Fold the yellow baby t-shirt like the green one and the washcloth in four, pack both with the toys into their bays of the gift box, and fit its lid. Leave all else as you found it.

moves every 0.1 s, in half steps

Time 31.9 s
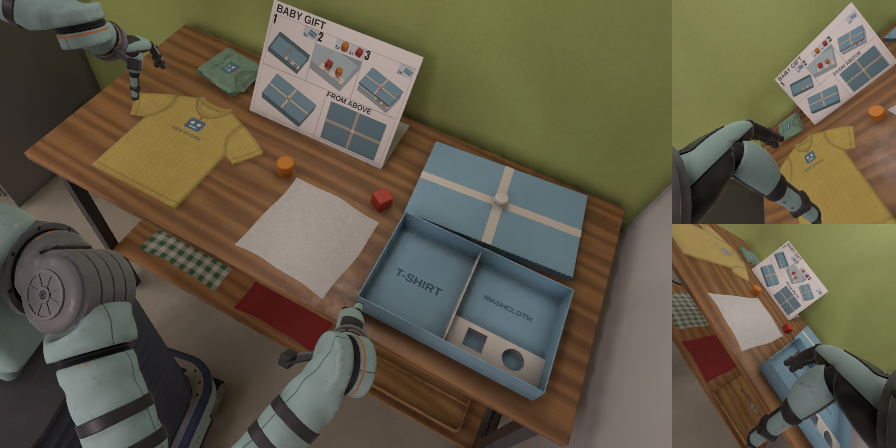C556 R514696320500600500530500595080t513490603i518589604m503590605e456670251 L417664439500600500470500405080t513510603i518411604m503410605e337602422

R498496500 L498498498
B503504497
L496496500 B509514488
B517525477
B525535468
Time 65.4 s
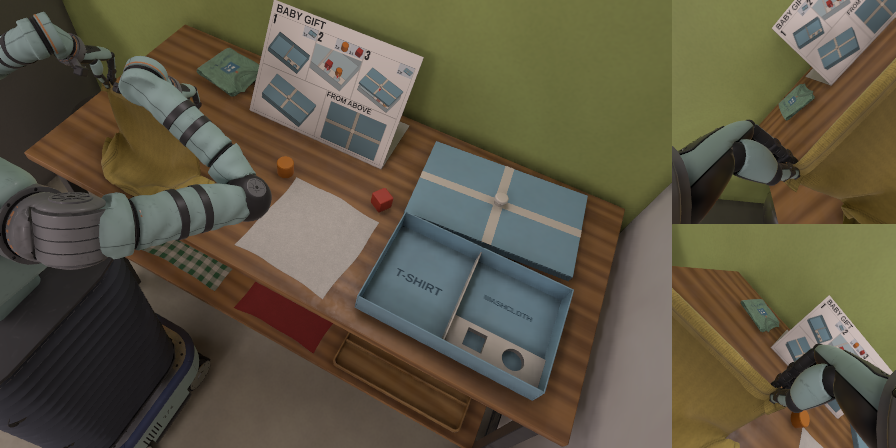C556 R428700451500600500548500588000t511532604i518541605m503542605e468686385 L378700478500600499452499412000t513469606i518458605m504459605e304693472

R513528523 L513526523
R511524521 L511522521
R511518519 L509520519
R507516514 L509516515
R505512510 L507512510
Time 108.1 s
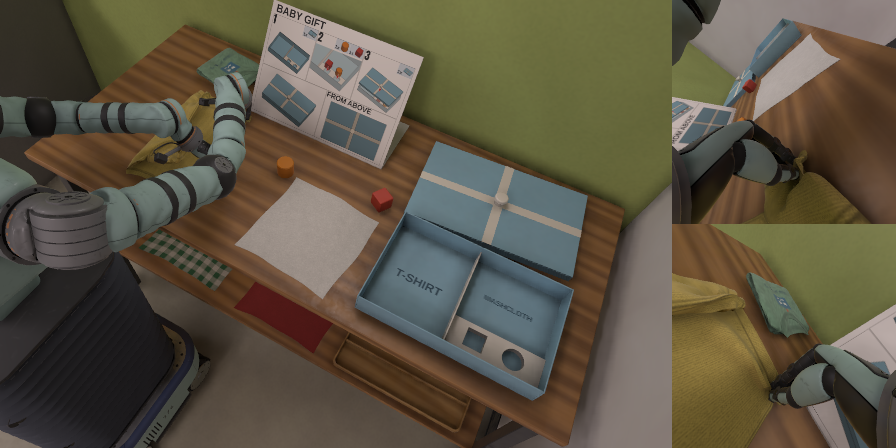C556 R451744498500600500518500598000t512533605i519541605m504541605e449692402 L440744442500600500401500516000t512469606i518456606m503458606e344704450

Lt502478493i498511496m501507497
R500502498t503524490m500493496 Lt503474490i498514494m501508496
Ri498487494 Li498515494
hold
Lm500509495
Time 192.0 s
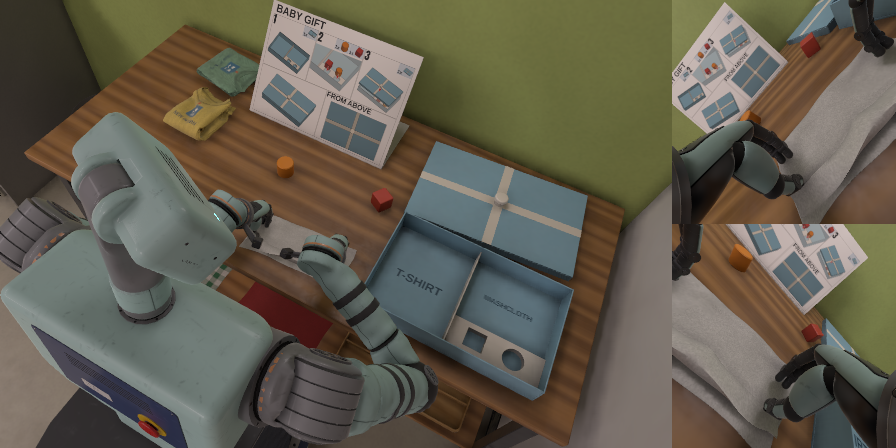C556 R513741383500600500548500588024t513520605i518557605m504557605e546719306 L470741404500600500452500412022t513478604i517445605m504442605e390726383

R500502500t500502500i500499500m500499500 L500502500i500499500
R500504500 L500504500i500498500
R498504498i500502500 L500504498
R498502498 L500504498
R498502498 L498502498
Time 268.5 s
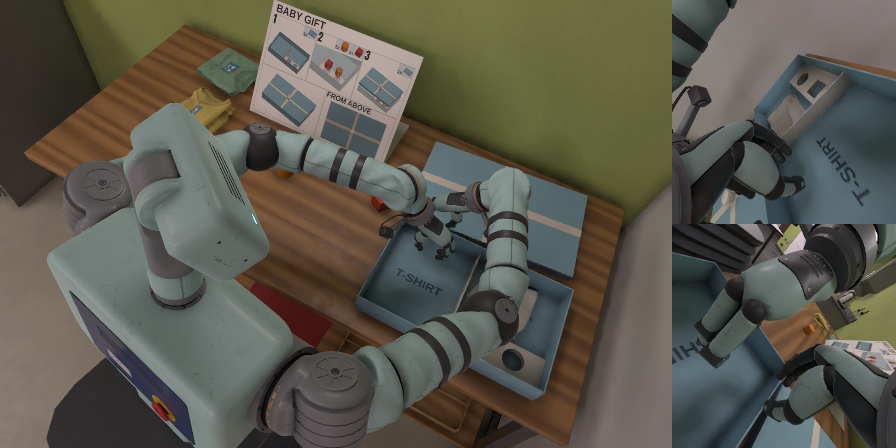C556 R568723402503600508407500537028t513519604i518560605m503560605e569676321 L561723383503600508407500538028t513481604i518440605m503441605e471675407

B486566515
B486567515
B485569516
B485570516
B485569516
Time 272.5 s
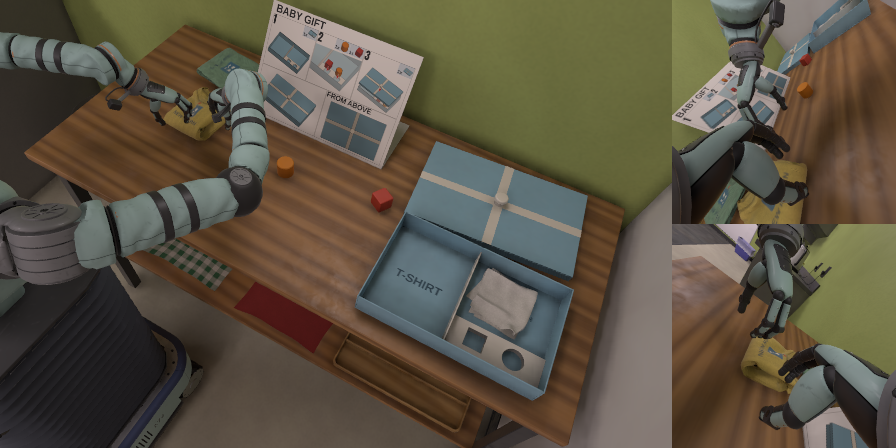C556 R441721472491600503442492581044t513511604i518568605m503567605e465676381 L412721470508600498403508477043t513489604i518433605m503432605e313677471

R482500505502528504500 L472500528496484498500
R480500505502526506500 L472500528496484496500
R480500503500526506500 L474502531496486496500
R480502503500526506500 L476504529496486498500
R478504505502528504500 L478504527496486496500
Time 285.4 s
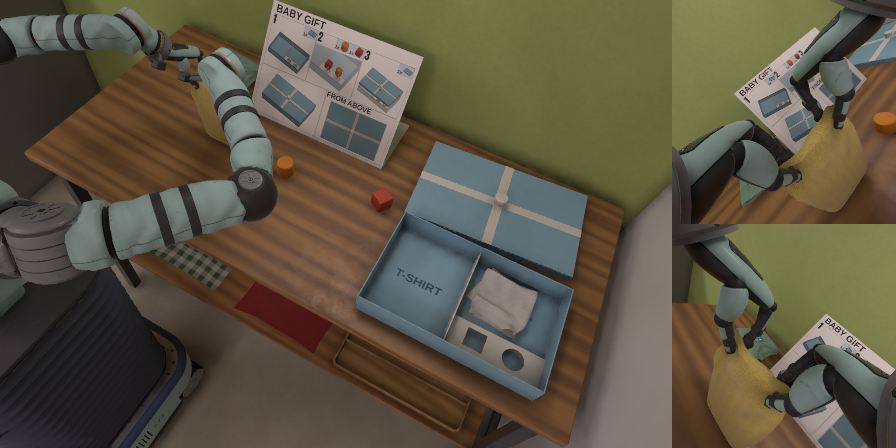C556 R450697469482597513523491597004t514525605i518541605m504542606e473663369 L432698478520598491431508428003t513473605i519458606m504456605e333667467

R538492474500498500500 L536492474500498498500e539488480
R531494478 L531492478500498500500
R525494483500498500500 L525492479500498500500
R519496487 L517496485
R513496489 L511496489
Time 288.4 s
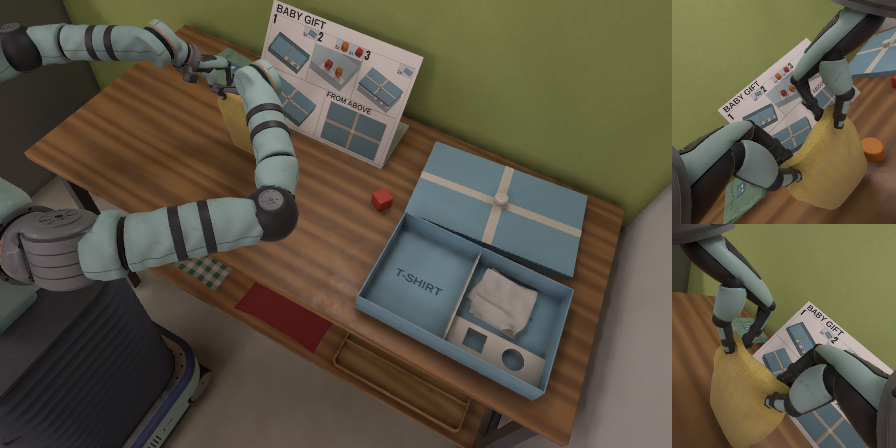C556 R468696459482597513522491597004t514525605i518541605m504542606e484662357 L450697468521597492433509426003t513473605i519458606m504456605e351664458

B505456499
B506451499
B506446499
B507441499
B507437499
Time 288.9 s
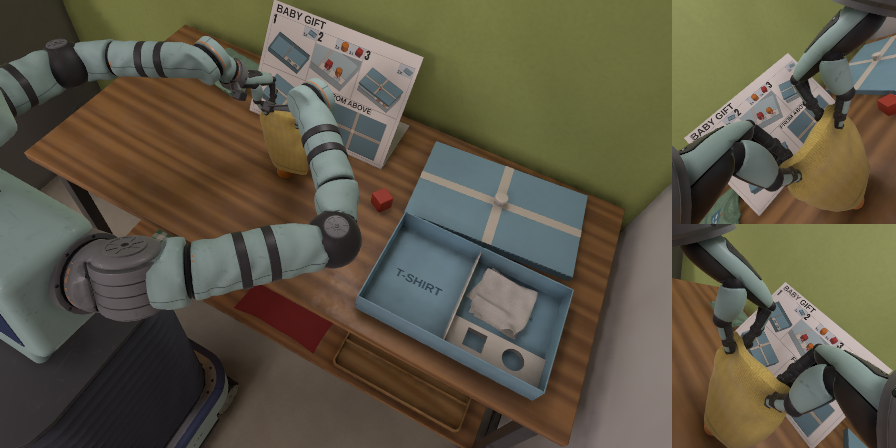C556 R495696448482597513522491597004t514525605i518541605m504542606e510662346 L477697457521598492433509427003t513473605i519458606m504456605e378664447

L500498496 B508435499
B508433499
B508431499
B508431499
B508432499
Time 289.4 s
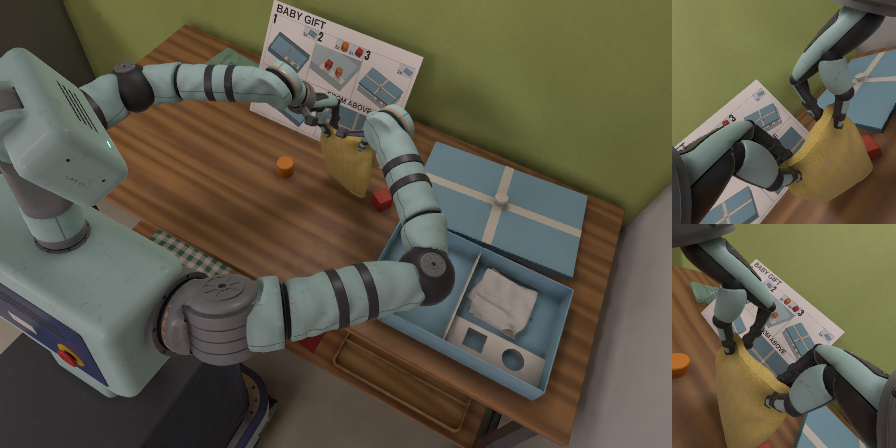C556 R527696434481597513522491597004t514525605i518541605m504542606e545662330 L510697443521598492432509427003t513473605i519458606m504456605e413664432

B508433499
B507435499
B507438499
B507442499
B506446499
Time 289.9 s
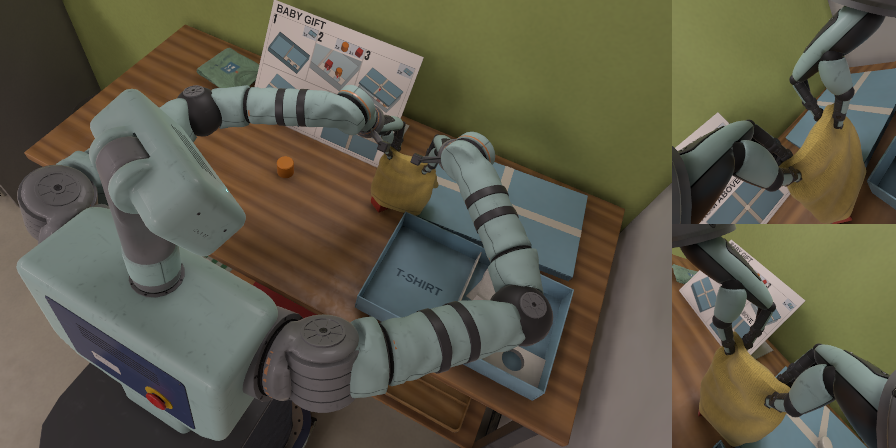C556 R564696417481597513523491597004t514525605i518541605m504542606e578662316 L547697427520598492432509427003t513473605i519458606m504456605e446664418

B506451499
B505458500
B504464500
B503471499
B503478499
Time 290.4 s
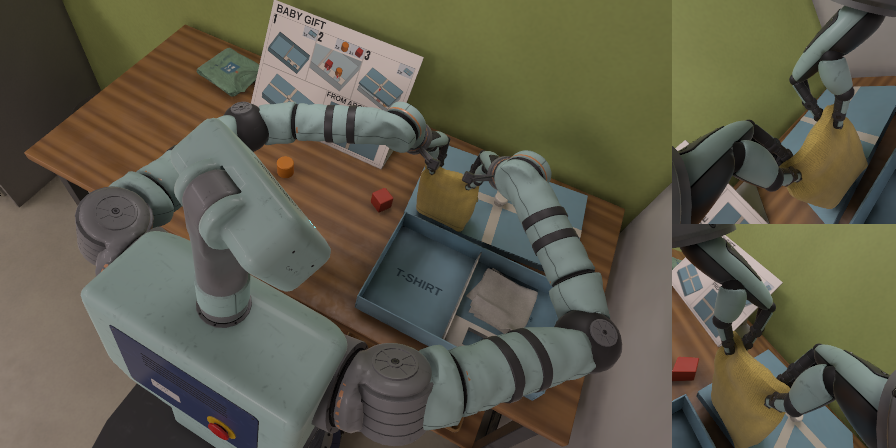C556 R585696408481597513523491597004t514525605i518541605m504542606e599661307 L568697417520598492432508427003t513473605i519458606m504456605e467664409

B502485500
B501493500
hold
hold
hold
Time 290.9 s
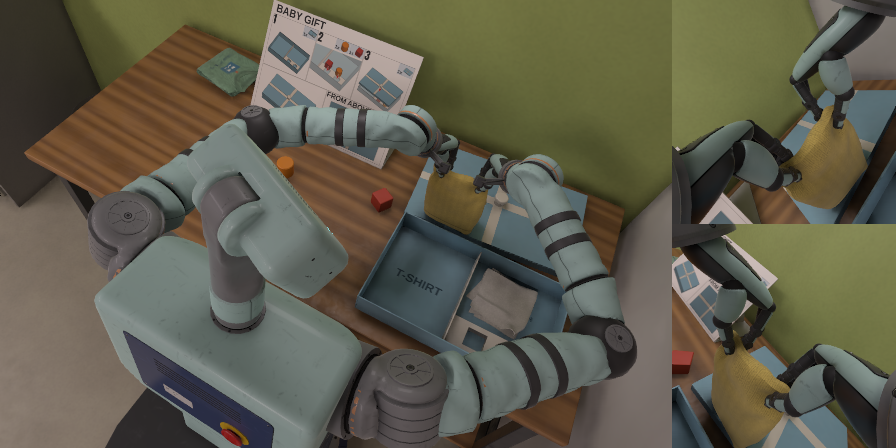C556 R588696407482597513523491597004t514525605i518541605m504542606e603662305 L571697416521598492432509427003t513473605i519458606m504456605e471664407

hold
hold
hold
hold
hold
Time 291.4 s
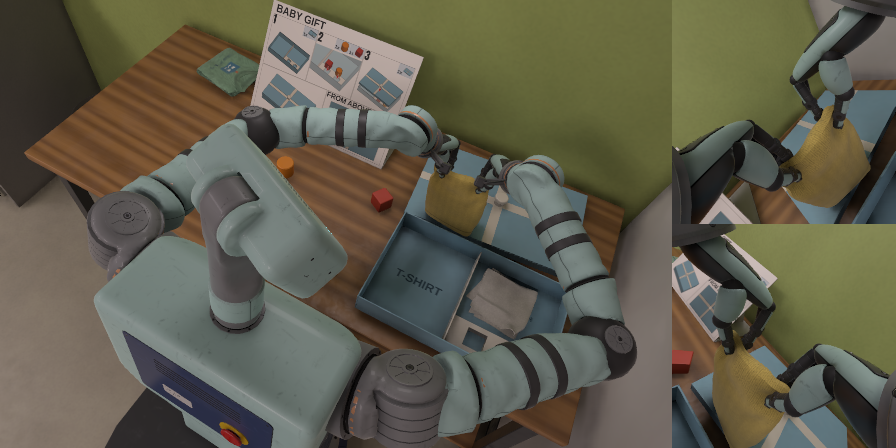C556 R589696407481597513523491597004t514525605i518541605m504542606e603662305 L571697416520598492432508427003t513473605i519458606m504456605e471664407

hold
hold
hold
hold
hold
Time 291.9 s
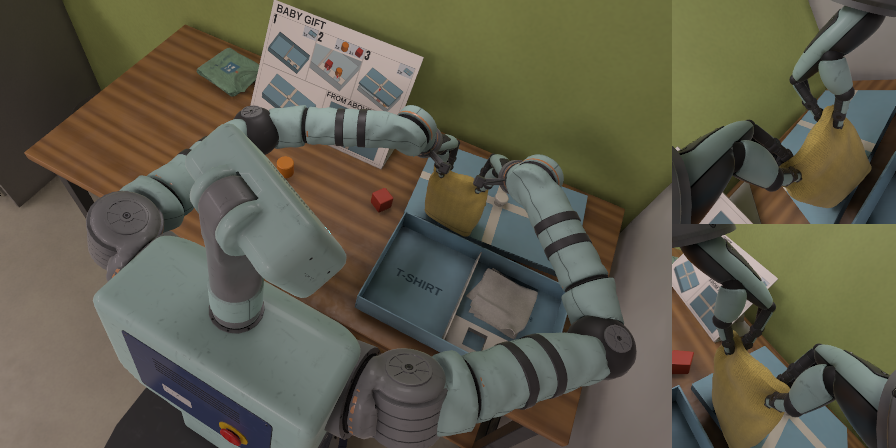C556 R589696407481597513523491597004t514525605i518541605m504542606e603662305 L571697416520598492432509427003t513473605i519458606m504456605e471664407

hold
hold
hold
hold
hold
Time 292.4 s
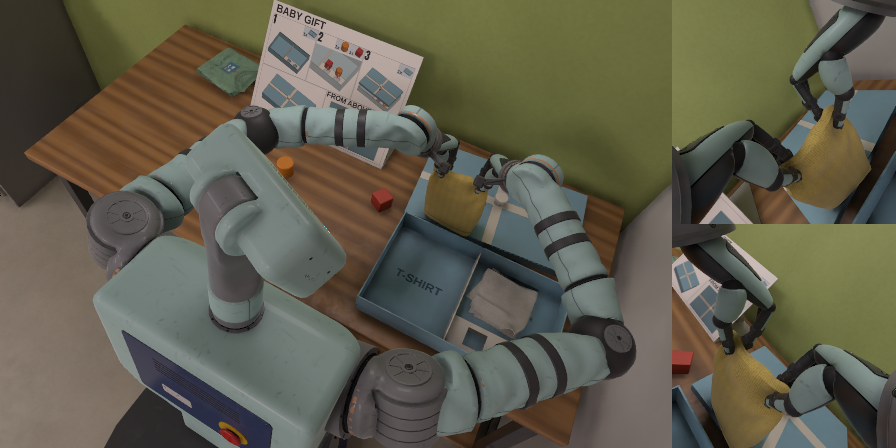C556 R589696407481597513523491597004t514525605i518541605m504542606e603662305 L571697416520598492432509427003t513473605i519458606m504456605e471664407

hold
hold
hold
hold
hold
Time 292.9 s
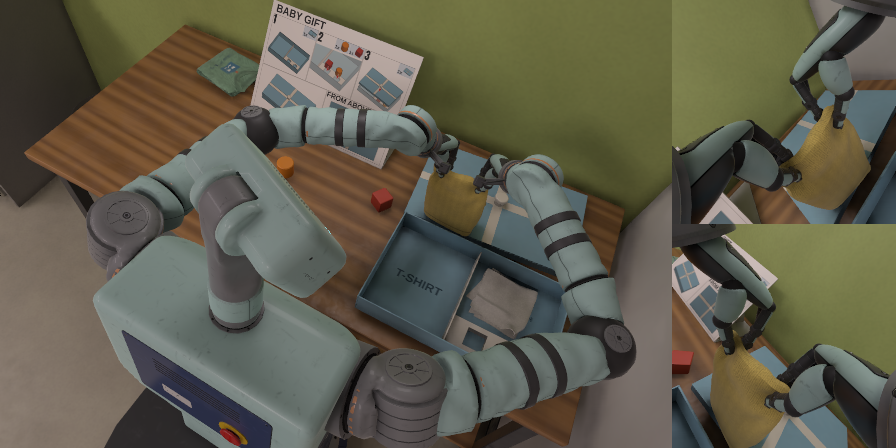C556 R589696407481597513523491597004t514525605i518541605m504542606e603662305 L571697416520598492432509427003t513473605i519458606m504456605e471664407

hold
hold
hold
hold
hold
hold
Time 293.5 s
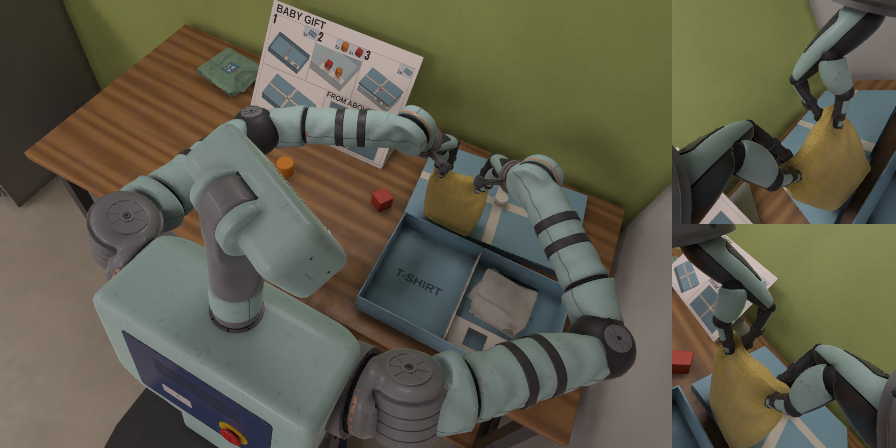C556 R589696407481597513523491597004t514525605i518541605m504542606e603662305 L571697416520598492432509427003t513473605i519458606m504456605e471664407

R498502498 L498502498
R500508498498500500500 L498506498
R500512496 L498510496498500502500
R498514496498500500500 L500516496
R498518494498500500500 L500518494498502500500
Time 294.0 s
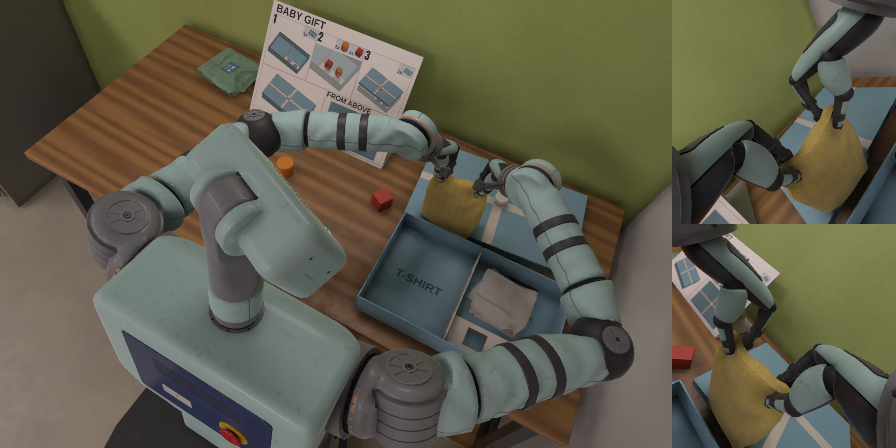C556 R589700406481598512523493597004t514525605i518541605m504542606e603663305 L572700415520598491431507427003t513473605i519458606m504456605e472666406

R498522492496502500500 L498520494498502500500
R496522492 L496522492498500502500
R495522490498500500500 L495520490
R493520484 L491518483
R487516479 L487516479
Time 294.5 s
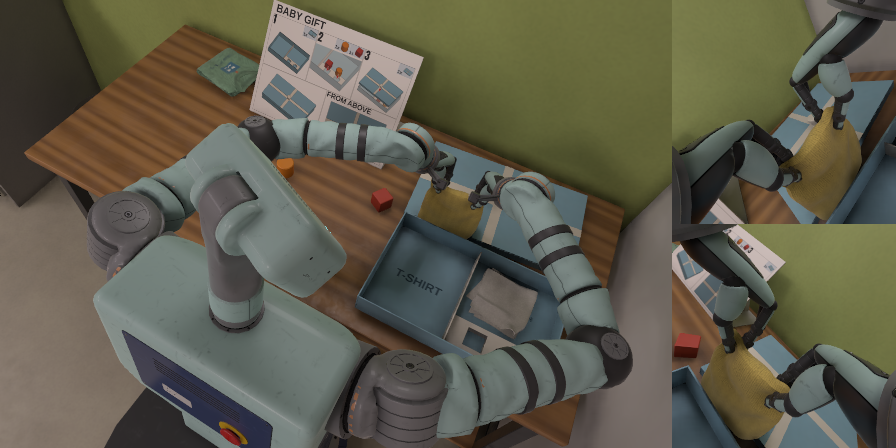C556 R589707403481598510524495597004t514525605i518541605m504542606e603665303 L571707412519598490431506428003t513473605i519458606m504456605e472670406

R481512473502500500500 L481514473
R480512467 L478512467500500498500
R478510465502500500500 L476510465
R478508465 L476508465502500498500
R480508465502500498500 L478508465
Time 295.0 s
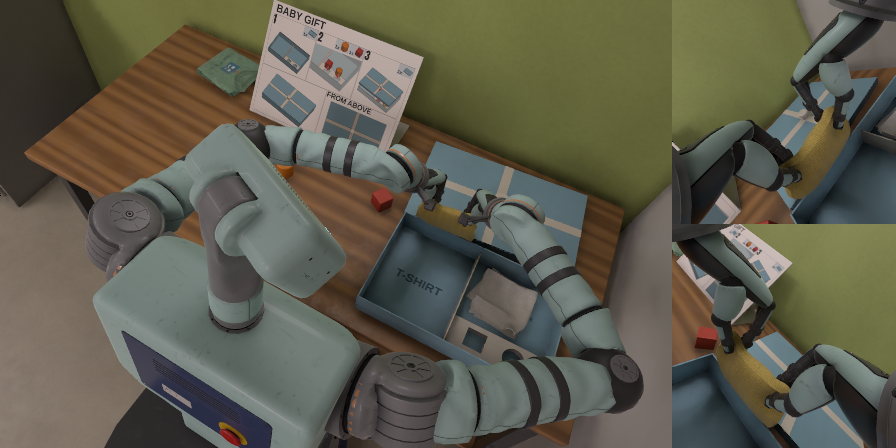C556 R584711394482598512524492597004t514525605i518541605m504542606e604666295 L566711403520597491431508428003t513473605i519458606m504456605e468674408

R478508467504498498500 L480508467502500498500
R478508467 L480508469
R480508467502500500500 L480510467502502498500
R480510469504500500500 L480512467502502498500e494510502
R482514469504500498500 L480512469502500498500e494510500
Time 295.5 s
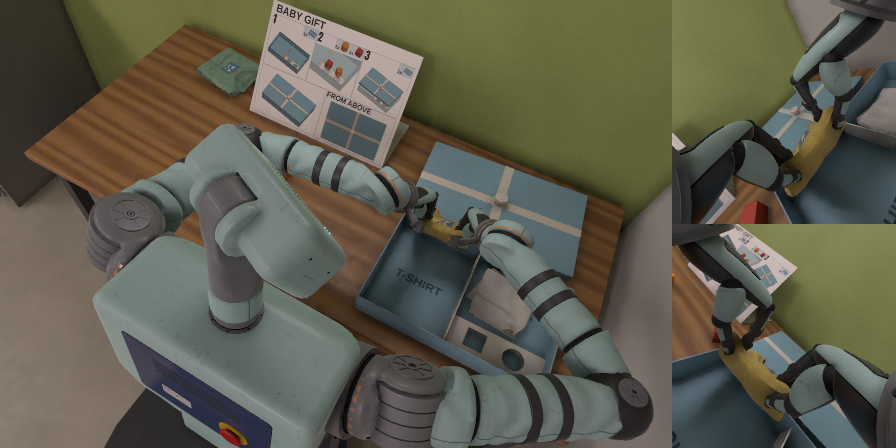C556 R579714385482597516524488596004t514525605i518541605m504542606e605667286 L561714394523597493431511428003t513473605i519458606m504456605e465677408

R482516469 L482514471502500498500e494514498
R482516469502500500500 L482518469502500498500e496518496
R482520471504500500500 L482518469502500496500e496520496
R481520473 L482520471502500496500
R481520473502500498500 L481520473502500498500
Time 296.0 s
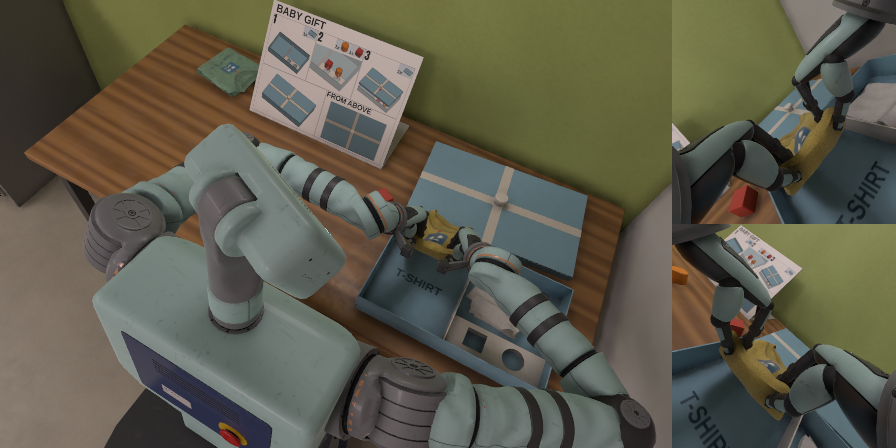C556 R574720377483597519524485596004t514525605i518541605m504542606e604669279 L557720386525597496432515429003t513473605i519458606m504456605e464682408

R482520471504500498500 L481520473502500498500
R484520471504500498500 L481520473504500496500
R483520473504500498500 L483520473504500496500
R483522475504498498500t502527490 L483522473504500496500
R483524475506498498500 L483524473
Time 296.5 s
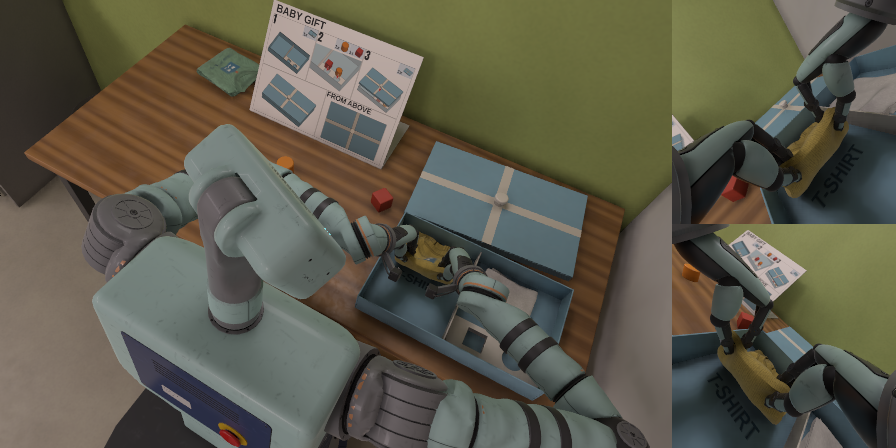C556 R570727370485596523523481595004t514525605i518541605m504542606e603673272 L553727379528596499432519429003t513473605i519458606m504456605e462689405

R483524473506500500500 L483524473502500496500
R483524473504500500500i498484492 L483524475504500496500e498518492
R483522477504500498500 L485522477504500496500
R485520479504500498500 L485520479
R487518481 L487516481502500498500
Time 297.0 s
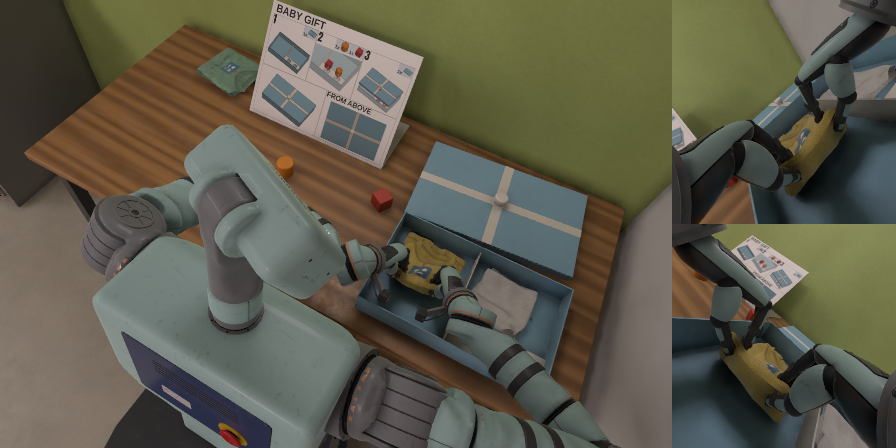C556 R567734364485595527523476594004t514526605i517542606m504543606e600679266 L549734373531595502433523430003t513472605i519458606m504456605e461695403

R489514483502500498500 L489514481
R491512485 L491512485502500498500
R493510488502500500500 L491510489
R492508492502500500500 L492508492502500498500
R494504494 L494506492
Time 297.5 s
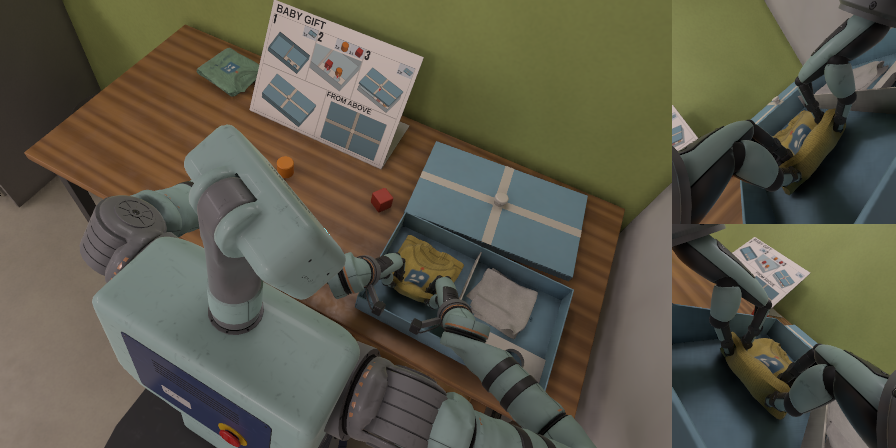C556 R565738361486595529523475594004t514526605i517542606m504543606e598683262 L548737370532595504433526430003t513472605i519458606m503456605e461699400

R496500496
hold
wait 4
R500498498 L500496500
hold
hold
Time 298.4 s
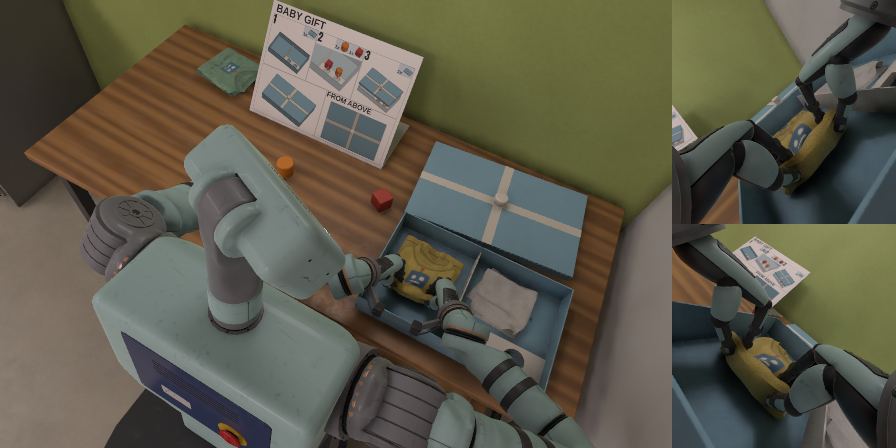C556 R565738360486595529523475594004t514526605i517542606m504543606e598683261 L548738369532595504433526430003t513472605i519458606m503456605e461699400

hold
R496496498t501524491i499486494m500494496 L496498498t502477491i497514494m500506497
R496496496t500511496i500499499m499504499 L494498496t500490496i499501498m500497499
R496498494t499497499i501514500m499512500 L494498494t500505499i500487500m500488500
R494498492t499491499i501518500m499515500 L494496492t499511500i499485500m500485500
R494496492t499489500i500518499m500516500 L492496492t499513500i499481499m500484500
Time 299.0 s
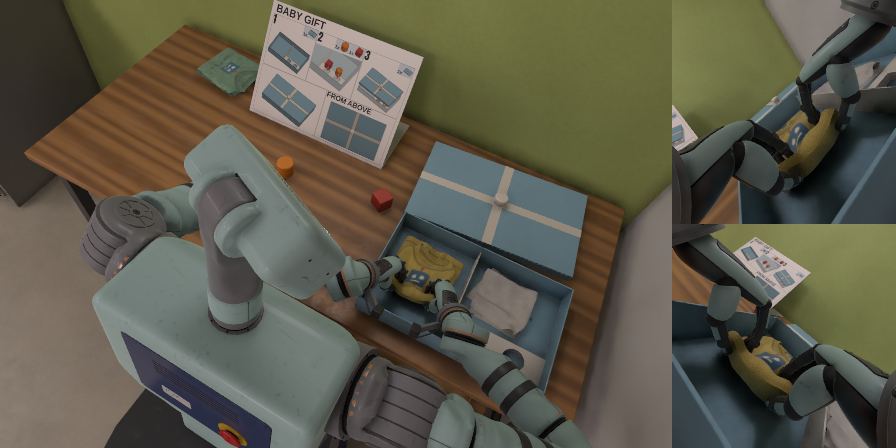C556 R565738359486595529523475594021t513522604i518556606m503555606e598682260 L547738368532595504433526430020t513478605i519446606m503444605e461700399

R494496492i500512499m500510500 L492498492t500509500i498488499m500491500e502496500
R492496492t500497500i500504500m500504500 L492498492t500503500i499495500m500497500
R492496492i500499500 L492498492498500502500
R494496492i500498500 L492498492
R494498492 L492496492
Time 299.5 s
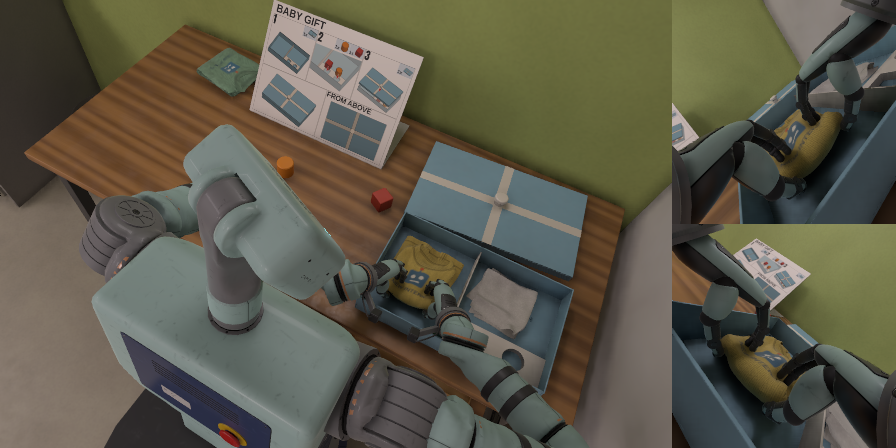C556 R564738356486595529523475594032t512517604i518562605m503562605e597682259 L546738366532595503433525430033t513484605i518438606m503438605e461700399

R493498490 L492498492
R493496490 L492498492
R494496494498500500500e504492502 L492496494
R496496496e504492504 L494496496
R496490494e502490500 L494492496
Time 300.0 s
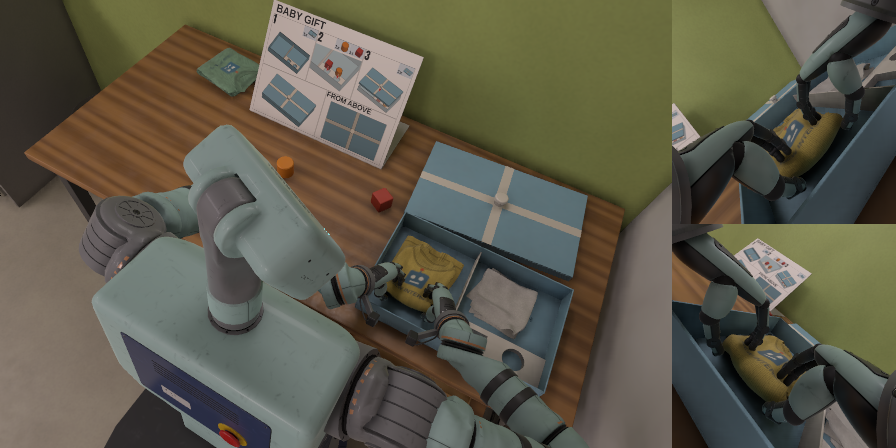C556 R563738355486595528523475594032t512517604i518562605m503562605e597681258 L544738364532595503433525430032t513483605i518438606m503438605e460702398

R496484494498500500500e504484500 L492484496498502502500
R496476494e508474504 L492474496
R496468496496500500500e510470507 L494468498498500502500
R498464500494500500500 L494466500498500504500
R498464502494498500500 L494464504498502506500
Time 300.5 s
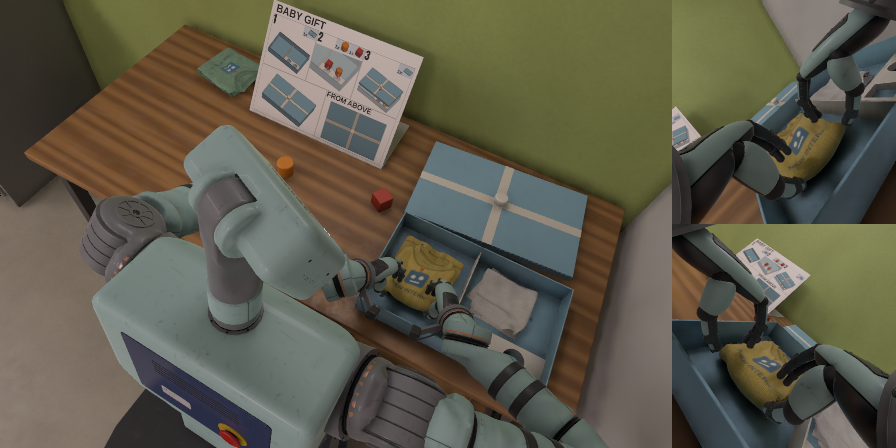C556 R563731354486596525523478595032t512517604i518562605m503562605e599674259 L543732363529596501432522430032t513483605i518438606m503438605e461701399

R498466504494496498500 L494466506498502506500
R500466508494494498500 L494468508498504506500e503478512
R501468514494494500500 L493468512498504506500e501474516
R499472520494494500500 L493472514498504506500
R499478518494492500500 L493478514498502504500
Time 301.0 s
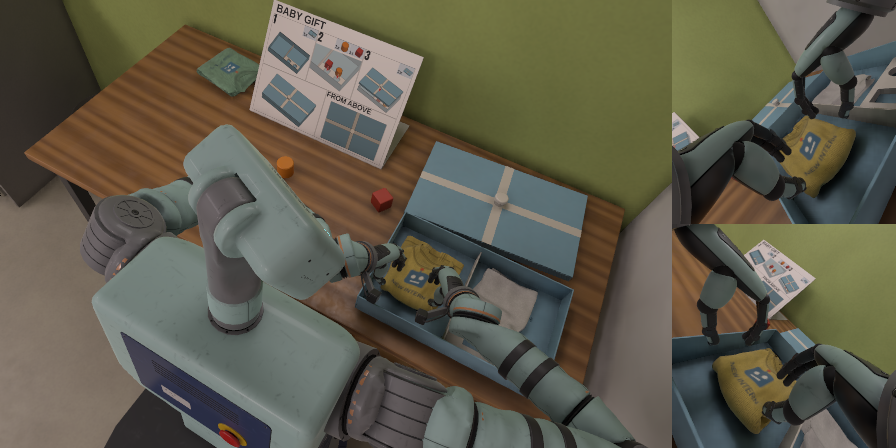C556 R563723357485597518517484597032t512517604i518562605m503562605e602666264 L542723367523597497428515432032t513483605i518438606m503438605e461695402

R499482514496494500500 L493484510498502504500
L496490504
R498496502
hold
hold
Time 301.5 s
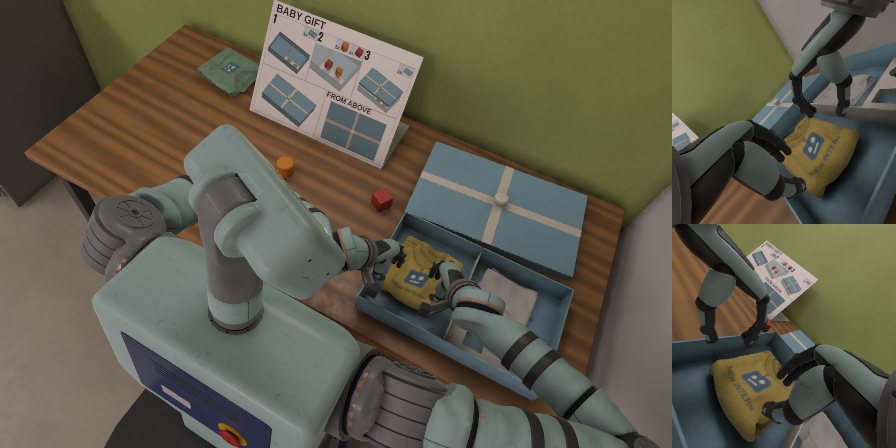C556 R563722359485597517516486598032t512517604i518562605m503562605e603665266 L541722368522598497428514432032t513483605i518438606m503438605e460694404

R506496502502502500500t500497500i500503500m500503500 L490494505
R514496505502506500500t500492500i500509500m500509500 L481490511500502502500
R522498509502510500500t500489500i500512500m500512500 L475486513502506502500
R531498512502512502500i500509500 L469482518502506504500
R537498514504514502500 L461478522502506506500
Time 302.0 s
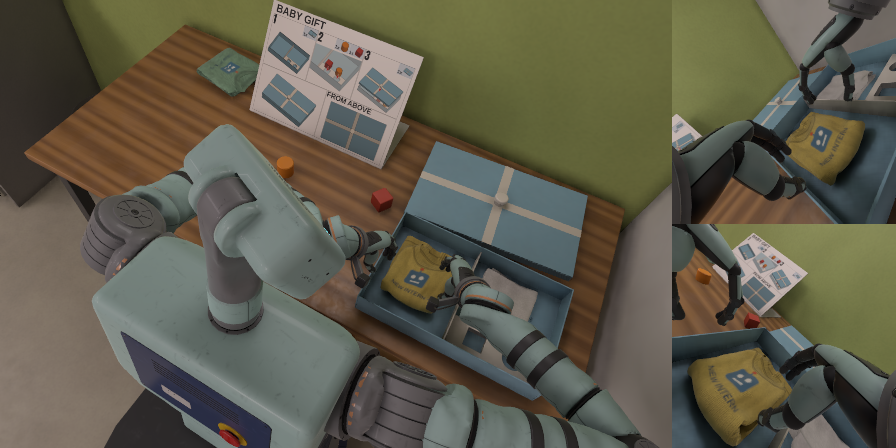C556 R570722361485597520523484596053t512507604i518573605m503573606e602665265 L535719372519598497425512435032t513483605i518438606m503438605e455692407

R543498516506516502500 L454476525502508506500
R545500517506518502500 L446474531502510506500e446470533
R547500517504520500500 L440474535502510506500e436466534
R541500514504518500500 L434476536502510506500
R533500512504516500500 L430480536502510506500
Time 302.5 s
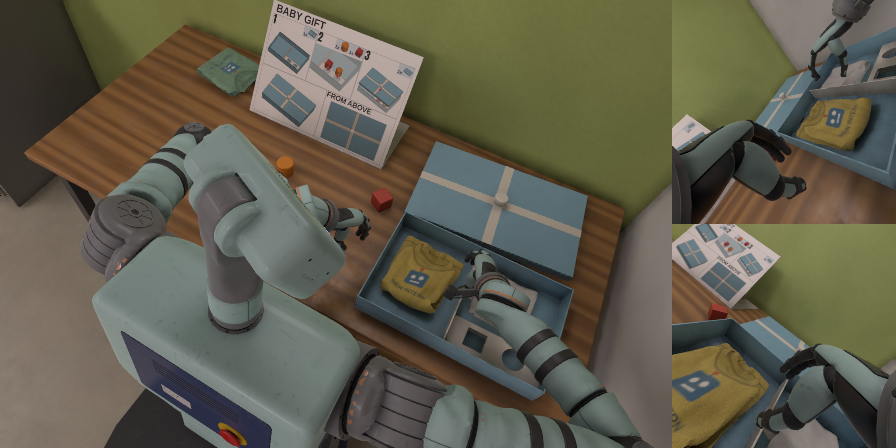C556 R583723366487596526539481590055t512506604i518573605m503574605e602667265 L519713381514599497419510443032t513483605i518438606m503438605e439685415

R530502510504514500500 L430482538502510506500
R526502507504512500500 L428482538502510506500
R524504507502512500500 L428484536502510506500
R522506507502510500500 L430486536502508504500
R518504505502508500500 L440488529502508504500e419508483
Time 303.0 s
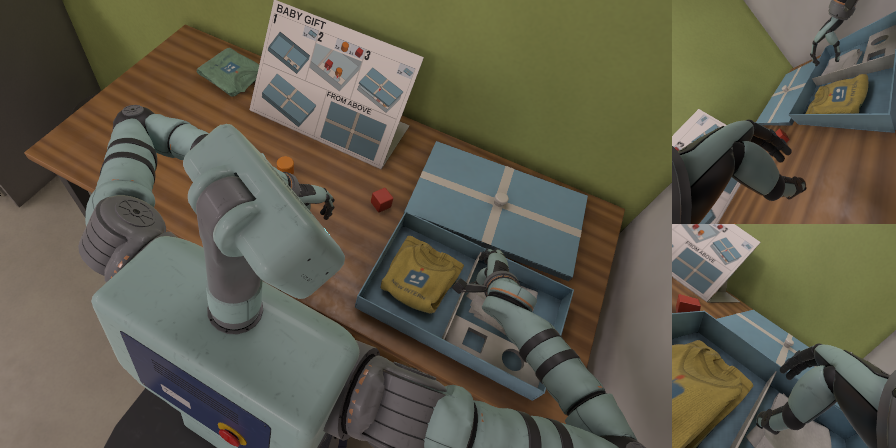C556 R590724369489595530549479585055t512506604i518573605m503574605e602670266 L500709391509600498413507451032t513483605i518438606m503438605e413677417

R512504503502508500500 L455488519502508502500e457618447
R510504501502506500500 L459488520502506502500e499696408
R510504501502504500500 L457492524502504504500e545704376
R508502502502504498500 L455498523500502504500e592678353
R508502502502504498500 L457500522502502504500e637638339
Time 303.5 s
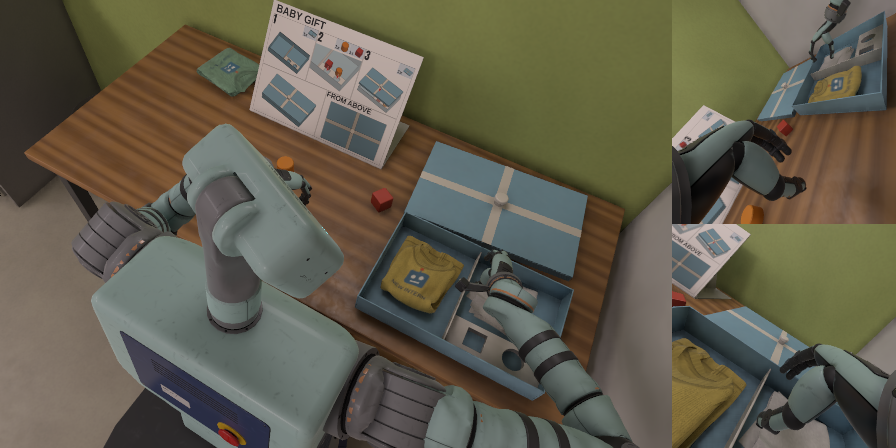C556 R593726370491594532553478582055t512506604i518573605m503574605e602672266 L488707397507600496410505456032t513483605i518438606m503438605e417720391

R508504500500504500500 L461500522504502504500e592566403
R506506500500504500500 L450496527504504504500e449488515
R504506504502506500500 L432494534504506504500e362452560
R500506506 L422494538504508502500e384460530
R500506502500504498500 L424494534502508502500e430482496
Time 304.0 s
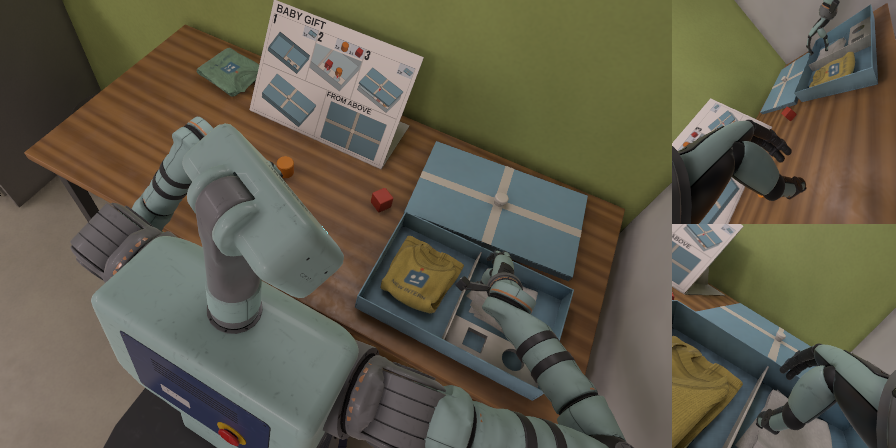C556 R595729371492594533557477579055t512506604i518573605m503574605e601675266 L471707406505600499408504462032t513483605i518438606m503438605e407722385

R502508498500504498500 L428494532500508502500e451492485
R502510500502504500500 L428496532500508504500e455492483
R500510502 L426498530502508504500e457492484
R498510502500502498500 L424498532502508502500e459490484
R500510500500504498500 L422498532500508502500e457486486
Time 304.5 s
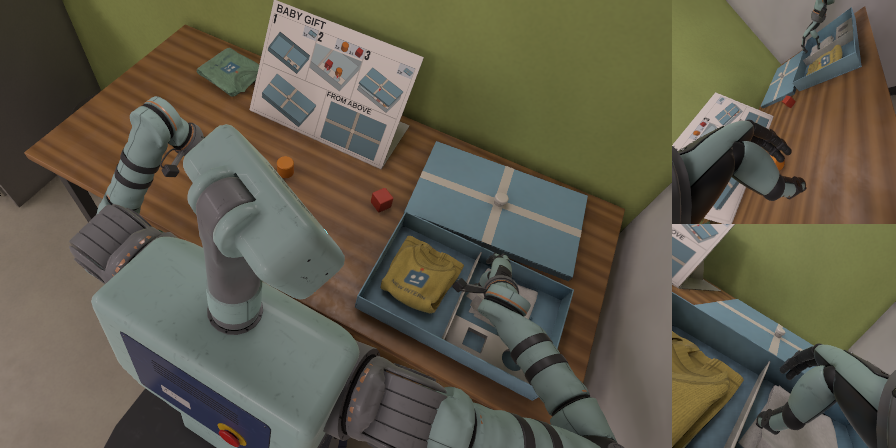C556 R596732371493594534559476577055t512506604i518573605m503574605e601680267 L451706415503600499405503469032t513483605i518438606m503438605e394719380

R500508500 L422498530500508504500e449478487
R500508500 L426498528502508504500
R500510500500502500500 L428498526502508502500
R500510500 L435498522502508502500
R500508498502502498500 L443498519500506504500e464476492
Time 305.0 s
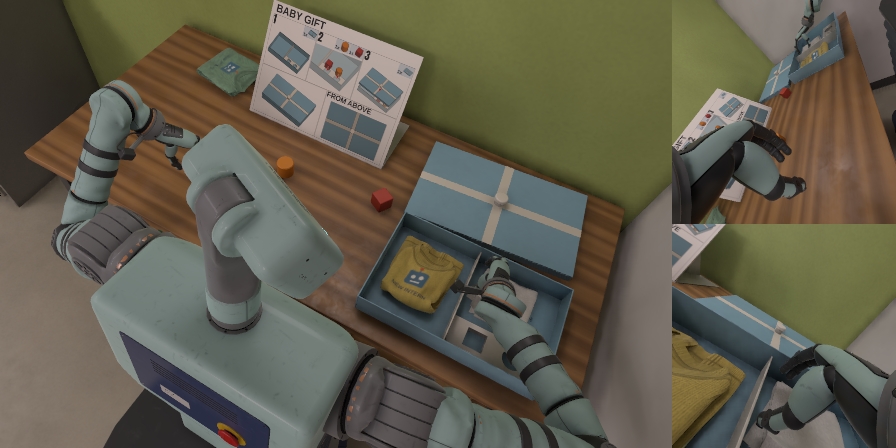C556 R596736372494594534560476576055t512506604i518573605m503574605e600683268 L431706422502600500403502477032t513483605i518438606m503438605e382714376

R498506498 L453498517500504502500e468478494
R498502498 L459498514502504502500e480486495
R500502498 L469496510e490492497
R500502498 L478496505500502502500e494494500
L486498501e496496500
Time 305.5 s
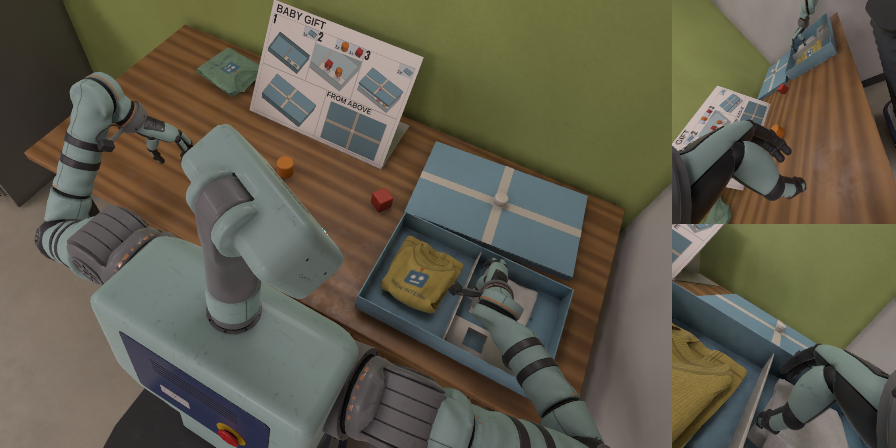C556 R596737372495594535560475576055t512506604i518573605m503574605e599685267 L423706425500600500402501480032t513483605i518438606m503438605e377710375

hold
hold
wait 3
L502498498
hold
R502498498
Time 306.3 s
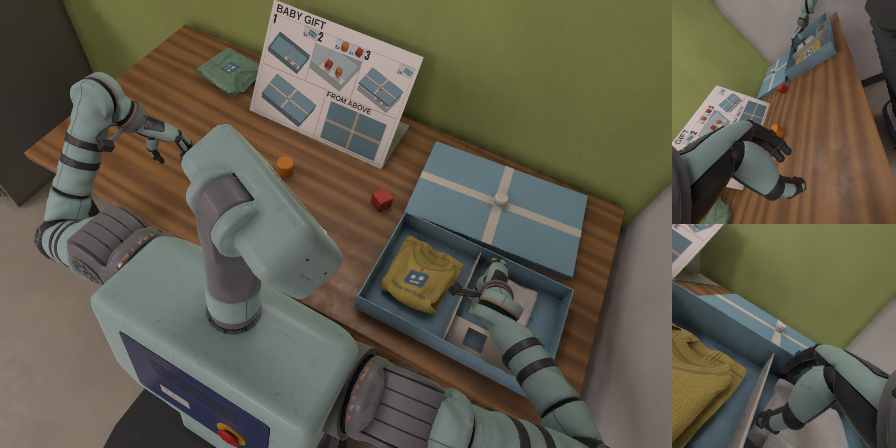C556 R596737372495594535560475576055t512506604i518573605m503574605e599685267 L422706425500600500402500480032t513483605i518438606m503438605e377710375

hold
hold
R500500496
R500506496
R500508496
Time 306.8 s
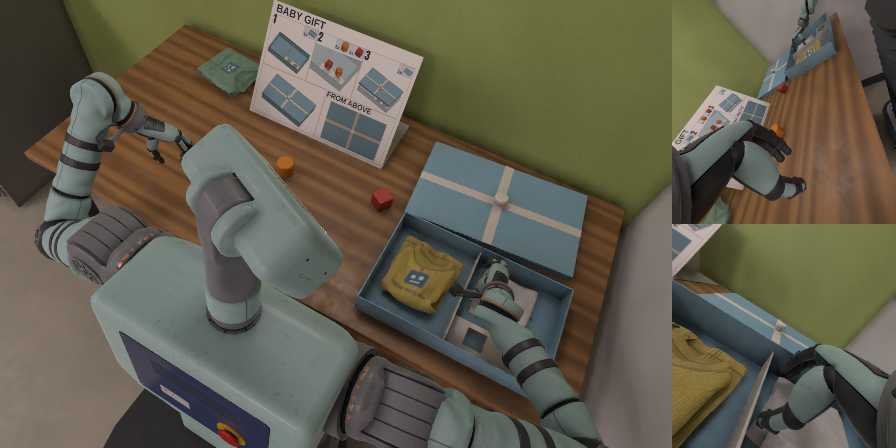C556 R597738371495594535560475576055t512506604i518573605m503574605e599685267 L422706425500600500402500480032t513483605i518438606m503438605e377710375

R502508494500500502500
R502508494
R500508496
hold
R500498498
